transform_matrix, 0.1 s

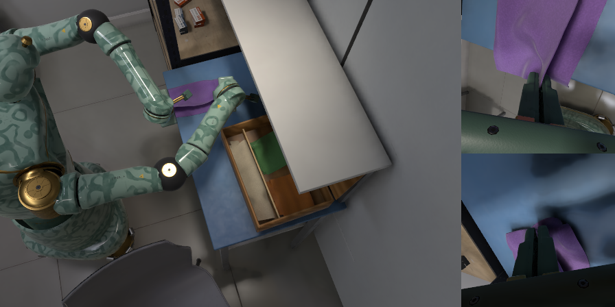R 734 -65 28, 17 52 -84, -28 -79 -55, 2. L 540 -32 29, 21 45 -87, -13 -87 -48, 2. Base. Camera 437 -703 1144, 18 35 -92, 89 -45 0
right matrix: 0.943 -0.283 0.173 0.734 -0.332 -0.786 0.521 -0.065 -0.012 -0.549 -0.836 0.028; gripper: 0.002
left matrix: 0.968 -0.131 0.213 0.540 -0.216 -0.867 0.450 -0.032 0.126 -0.481 -0.867 0.029; gripper: 0.002
base: 0.000 0.000 0.000

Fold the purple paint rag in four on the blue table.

right matrix: 0.944 -0.281 0.176 0.733 -0.331 -0.792 0.512 -0.066 -0.005 -0.541 -0.841 0.026
left matrix: 0.967 -0.130 0.217 0.539 -0.218 -0.865 0.453 -0.034 0.128 -0.485 -0.865 0.028
